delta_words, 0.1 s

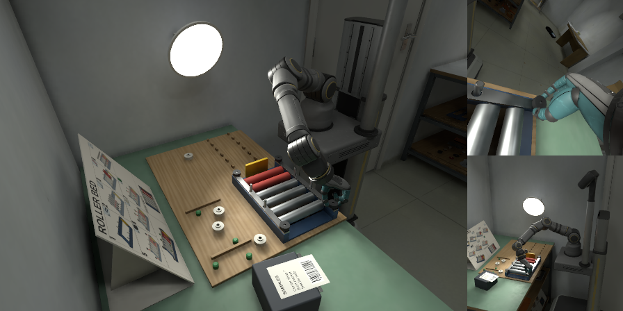R 267 583 613, 0 100 0, 100 0 -4, 12, tips 12 21 104, 13 56 105, 5 36 62. Base. Camera 647, -2 55 83, 100 4 0

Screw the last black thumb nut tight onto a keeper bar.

R left 1 cw 12 close 12t503530488i505472487m500500498 B500500500
